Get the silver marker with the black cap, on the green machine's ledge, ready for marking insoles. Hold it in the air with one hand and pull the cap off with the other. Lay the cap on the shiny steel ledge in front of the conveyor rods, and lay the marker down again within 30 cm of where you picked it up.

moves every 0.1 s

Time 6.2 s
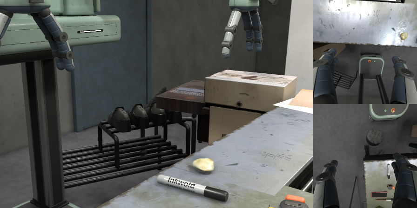C516 R448527399500600500561500579126t500425646i512574647m488574647e434469420 L549528473500600500439500421126t500575645i512426647m488426647e530469488

R500499500 L500499500
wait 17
R501500501t500501500i500499500m500499500 Lt500499500i500501500m500501500
R505502501t500512500i500488500m500488500 Lt500488500i500512500m500512500
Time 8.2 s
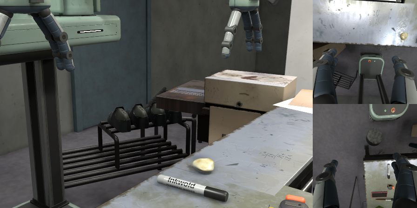C516 R448527399500600500561500579126t500426646i512572647m488572647e434469420 L549528473500600500439500421126t500574646i512427647m488427647e530469488

R511505501500499500500 Lt500488500i500512500m500512500
R522510501t500510499i500490499m500490499 Lt500490500i500511500m500511500
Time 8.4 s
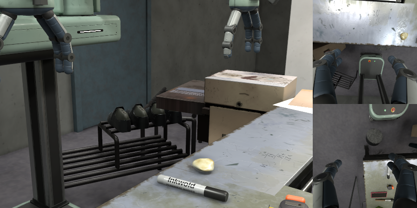C516 R450528399500600500561500579109t500436646i512562647m488562647e435469420 L549528473500600500439500421110t500564646i512437647m488437647e530469488

R533515502500498500500t500507499i500490499m500490499 Lt500493500i500511500m500511500
R546521503500497500500t500506500i500489500m500489500 Lt500494500i500511500m500511500
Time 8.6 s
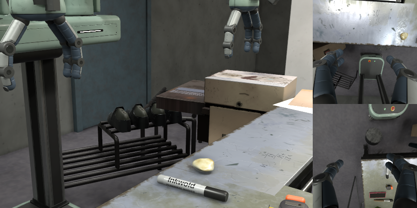C516 R454530400500600500561500580102t500439645i512558647m488558647e439471420 L549528473500600500439500421103t500561646i512441647m488441647e530469488

R556526504500496500500t500506500i500488500m500488500 Lt500494500i500511500m500511500
R563529504500496500500t500506500i500488498m500488498 Lt500494499i500511499m500511499
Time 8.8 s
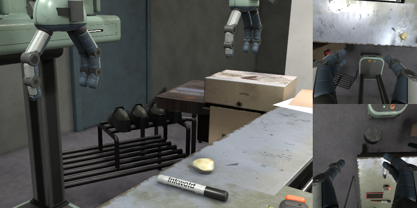C516 R465535400499600500558500581088t500444646i512549647m488549647e447474419 L549528473500600500439500421089t500556646i512450647m488450647e530469488

R567532505500495500500t500507500i500488494m500488494 Lt500493500i500511495m500511495
R568533505500495499500t500508500i500487488m500487488 Lt500492500i500512490m500512490
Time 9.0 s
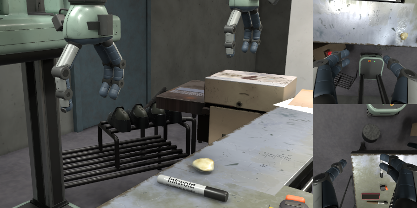C516 R475540401499600500556500583075t500448646i512540643m488540643e456478419 L549528472500600500439500421077t500552646i512458644m488458644e530469488

R569533505500495499500t500509499i500488486m500488486 Lt500491499i500506493m500506493
R568534505500495499500t500509495i500496493m500496493 Lt500491495i500504493m500504493
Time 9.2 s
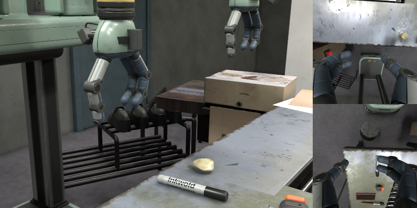C516 R486546402499600500554500584061t500454645i512532633m488532633e466483419 L549528472500600500439500421066t500546645i512463638m488463638e530469488

R566537505500495499500t500509491i500497495m500497495 Lt500491492i500503495m500503495
R559543504t500510488i500499498m500499498 Lt500493492
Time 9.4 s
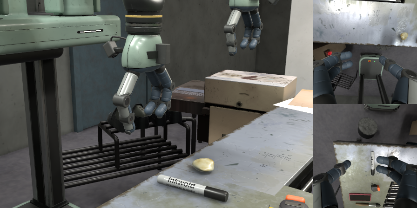C516 R497552403499600500552500586054t500460639i512532631m488532631e476488419 L549528473500600500439500421058t500540640i512466635m488466635e530469488

R549549503500497499500t500511491i500499499m500499499 Lt500495494i500501498m500501498
R533551502t500513498i500492497m500492497 Lt500497495
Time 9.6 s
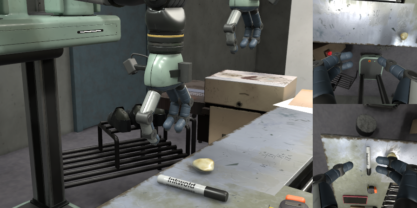C516 R505560404500600500550500586046t500468633i512531631m488531631e484494419 L549528473500600500439500421054t500537636i512466634m488466634e530469488

R517548502t500499501i500500499m500500499 Lt500498498
R506538501t500499497i500501500m500501500 Lt500497502i500504499m500504499
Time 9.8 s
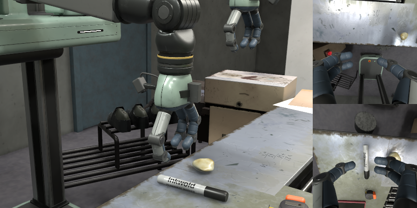C516 R508568404500600500550500587042t500469634i512528629m488528629e488501419 L549528473500600500439500421052t500536634i512466634m488466634e530469488

R501527501t500496497i500504501m500504501 Lt500501501i500500499m500500499
R500516500t500500497 Lt500500499i500500499m500500499
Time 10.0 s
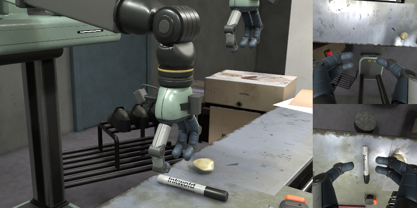C516 R508572404500600500550500587045t500468631i512530630m488530630e488506419 L549528473500600500439500421051t500535636i512468633m488468633e530469488

Rt500500498 Lt500500496i500498500m500498500
hold
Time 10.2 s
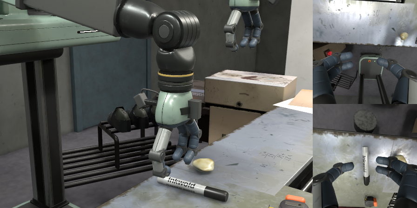C516 R508573404500600500550500587045t500468630i512531630m488531630e488507419 L549528473500600500439500421051t500535634i512467633m488467633e530469488

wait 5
R499498500 L499498501
hold
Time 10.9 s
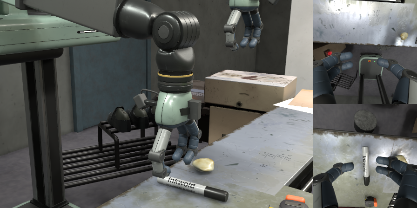C516 R508574404500600500550500587045t500468629i512531630m488531630e488508419 L549528473500600500439500421052t500535632i512466633m488466633e530469488

hold
hold
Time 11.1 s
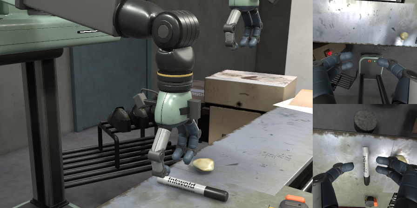C516 R508573404500600500550500587045t500468629i512531630m488531630e488507419 L549528473500600500439500421052t500535632i512466633m488466633e530469489

L500499500
hold
Rt500507500i500495500m500495500
R500501501
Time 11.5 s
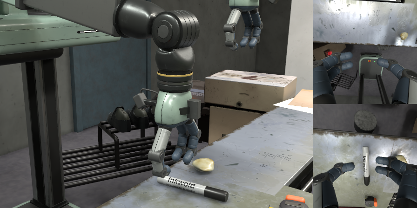C516 R508573404500600500550500587040t500471629i512529630m488529630e488507419 L549528473500600500439500421052t500535632i512466633m488466633e530469489

R500503501i500495500m500495500
R500506501t500503500i500495500m500495500
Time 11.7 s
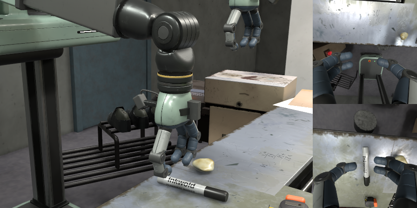C516 R508574404500600500550500587034t500475629i512526630m488526630e488508419 L549528473500600500439500421052t500535632i512466633m488466633e530469489

R500506500t500499500i500499500m500499500
R500506500t500507497i500493498m500493498
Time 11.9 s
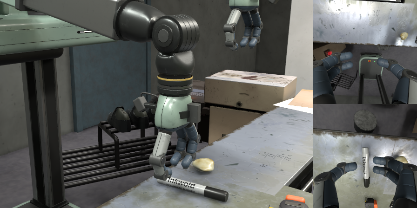C516 R508575404500600500550500587032t500475629i512524630m488524630e488509419 L549528473500600500439500421052t500535632i512466633m488466633e530469489

R501506500499499500500t500500499i500498500m500498500
R501506500t500507497i500492498m500492498
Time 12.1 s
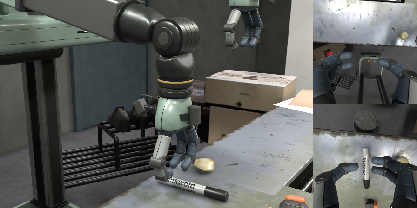C516 R508576404500600500550500587026t500478628i512521629m488521629e488510419 L549528473500600500439500421052t500535632i512466633m488466633e530469489

R501507501t500498501i500502501m500502501
R500507501t500498502
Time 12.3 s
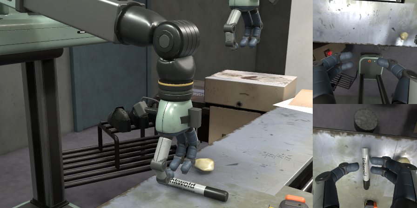C516 R508577404500600500549500587022t500479627i512519629m488519629e488511419 L549528473500600500439500421052t500535632i512466633m488466633e530469489

R500507501
R499506500
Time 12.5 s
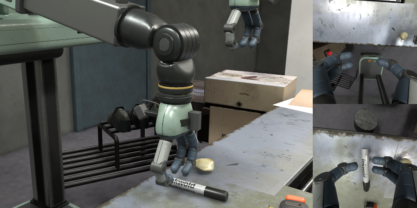C516 R508579404500600500549500587028t500477629i512523630m488523630e488512419 L549528473500600500439500421052t500535632i512466633m488466633e530469489

R500506500
R500506500
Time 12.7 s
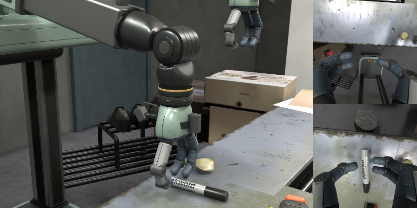C516 R508580404500600500549500587029t500476630i512523630m488523630e488513419 L549528473500600500439500421052t500535632i512466633m488466633e530469489

R500506500
R500505500
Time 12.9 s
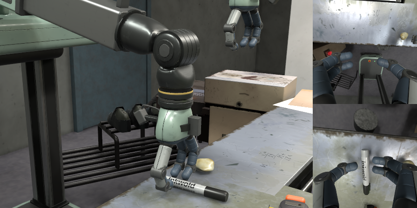C516 R508581404500600500549500587029t500476630i512523630m488523630e489514419 L549528473500600500439500421052t500535632i512466633m488466633e530469489

R500504500
R500504500
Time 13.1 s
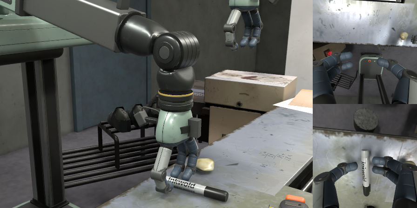C516 R508582404500600500549500587029t500476630i512523630m488523630e489515419 L549528473500600500439500421052t500535632i512466633m488466633e530469489

R499504500
R499503500
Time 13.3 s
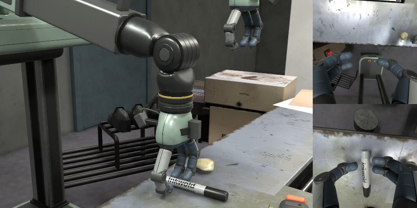C516 R508583404500600500549500587029t500476630i512523630m488523630e489515419 L549528473500600500439500421052t500535632i512466633m488466633e530469489

R499503500
hold
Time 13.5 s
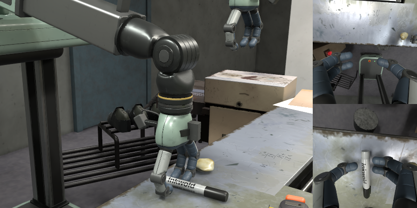C516 R508583404500600499549500587029t500476629i512523630m488523630e488516419 L549528473500600500439500421052t500535632i512466633m488466633e530469489

hold
Rt500506500i500495500m500495500
hold
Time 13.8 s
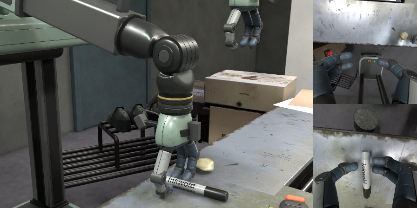C516 R508583404500600499549500587027t500478629i512522630m488522630e488516419 L549528473500600500439500421052t500535632i512466633m488466633e530469489

hold
Ri500496500m500496500
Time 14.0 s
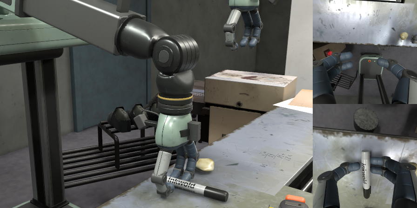C516 R508583404500600499549500587019t500482629i512519630m488519630e488516419 L549528473500600500439500421052t500535632i512466633m488466633e530469489

Rt500501500i500496500m500496500
Rt500502501i500496501m500496501
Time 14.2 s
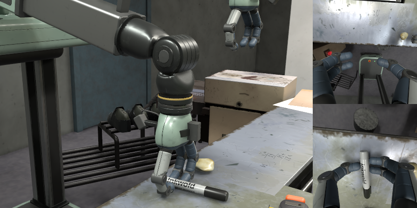C516 R508583404500600499549500587016t500483629i512516630m488516630e488516419 L549528473500600500439500421052t500535632i512466633m488466633e530469489

Rt500503501i500496501m500496501
Rt500498500i500496500m500500501
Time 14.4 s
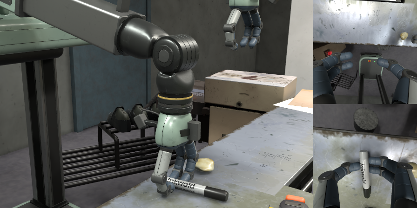C516 R508583404500600499549500587014t500483630i512515631m488515631e488516419 L549528473500600500439500421052t500535632i512466633m488466633e530469489

Rt500502498i500497499m500497499
Rt500511493i500491495m500491495
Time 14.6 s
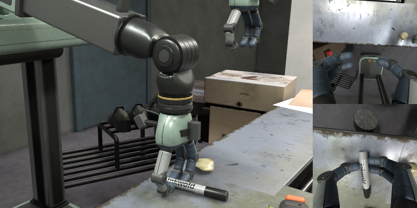C516 R508583404500600500549500587014t500483629i512513630m488514630e488516419 L549528473500600500439500421052t500535632i512466633m488466633e530469489

Rt500519487i500486491m500485491
Rt500520487i500485491m500484491
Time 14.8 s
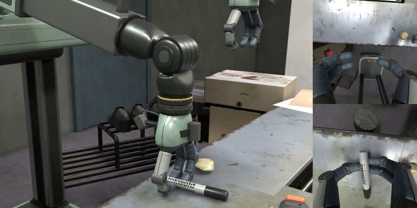C516 R508583404500600500549500587011t500485628i512513629m488514630e488516419 L549528473500600500439500421052t500535632i512466633m488466633e530469489

Rt500519488i500484491m500483491
Rt500518489
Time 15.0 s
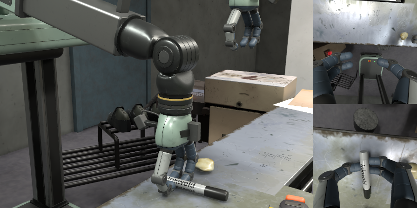C516 R508583404500600500549500587010t500486627i512513629m488514630e488516419 L549528473500600500439500421052t500535632i512466633m488466633e530469489

Ri500483491
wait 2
L499500495498499500500
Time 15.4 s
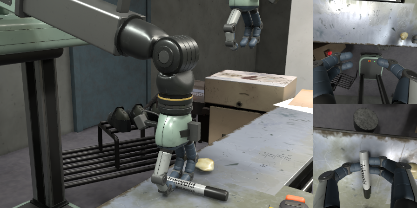C516 R508583404500600500549500587010t500486627i512513629m488513630e488516419 L549528473500600500439500421052t500535632i512466633m488466633e530469489

R500498500 L498501490496498501500
R500492500 L496503480492497502500
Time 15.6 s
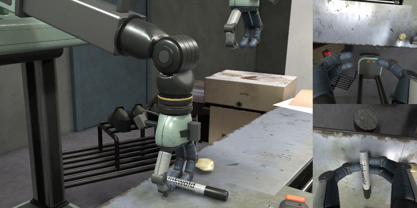C516 R508583404500600500549500587010t500486627i512513630m488513630e488516419 L549528471500600497440498420052t500535632i512466633m488466633e530469488

R500484501 L494505471489496503500
R501471502 L492507459484495504500
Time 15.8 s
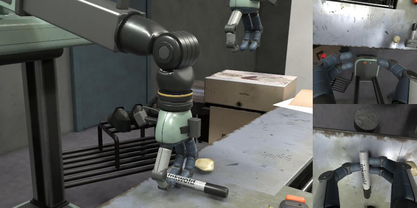C516 R508581404500600500549500587010t500486628i512513630m488513630e488514419 L548529466498600491441492419052t500535632i512466633m488466633e530470487

R504461506501500499500 L490509449481493505500
R512456519507498493500 L489511442477492505500
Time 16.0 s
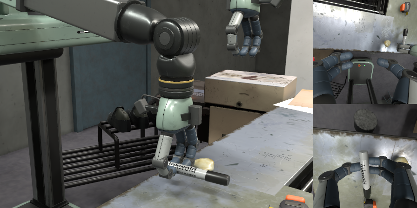C516 R509575405501600500549499587010t500486628i512513630m488513630e488510420 L547531457496598481445482419052t500535632i512466633m488466633e530471486

R520456533513495487500t500518489i500483490m500483490 L488513438476491506500
R528461546518493481500 L488515438475490506500
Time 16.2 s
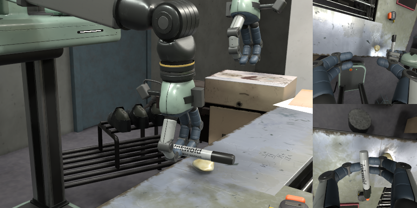C516 R512568411508599508546489588010t500486628i512513630m488513630e488504421 L545533447495594468449469419052t500535632i512466633m488466633e530475484

R532467551520492478500 L488517441477491506500
R531474550519492479500 L490522451483493504500
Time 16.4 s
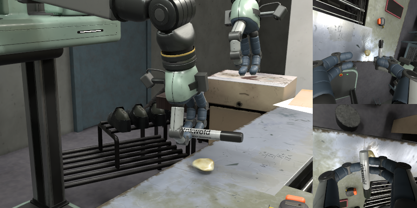C516 R517563420519596520540474588010t500486628i512513630m488513630e486500422 L544536437494590456454458421052t500535632i512466633m488466633e529480481

R528479544517493482500 L493525463
R521484534513495486500 L496523475
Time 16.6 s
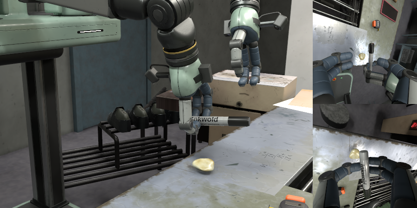C516 R521560425525593527535465587010t500486628i512513630m488513630e485500424 L543539432494587452456454422052t500535632i512466633m488466633e528484479

R515489524510497490500 L497519484
R509493514506498493500 L498511492
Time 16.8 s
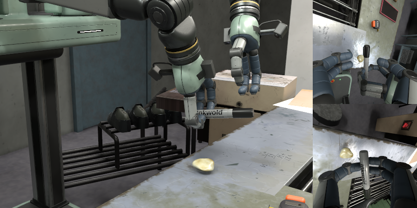C516 R524558431531589534531457585010t500486628i512513630m488513630e485500425 L542543428494587451457453423052t500535632i512466633m488466633e528488476

hold
R501498503
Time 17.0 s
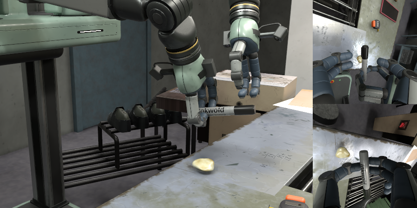C516 R525557432533587536529455584010t500486628i512513630m488513630e485500425 L542544428494587451457453423052t500535632i512466633m488466633e528489475

hold
L500499500
hold
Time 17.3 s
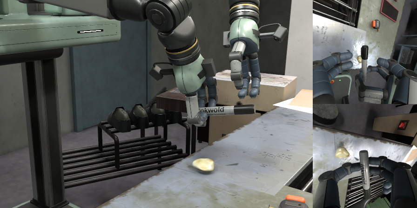C516 R525557432533587536529454584010t500486628i512513630m488513630e485500425 L542544428494587451457453423052t500535632i512466633m488466633e528489475

L500501499t500495498i500505498m500505498
L500505497
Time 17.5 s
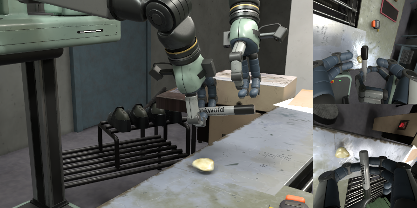C516 R525557432533587536529454584010t500486628i512513630m488513630e485500425 L542544428494587451457453423047t500532631i512468632m488468632e528489475

Rt500518490m500482489 L500511493t500496498
L500517489499499499500i500504499m500504499
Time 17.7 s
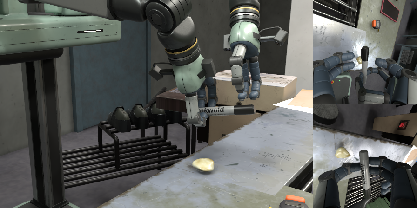C516 R525557432533587536529454584010t500486628i512513630m488513630e485500425 L542546426494587451457453423042t500530630i512471631m488471631e528490475

R500499500 L501519487i500506499m500506499
L500518488499498499500t500493500
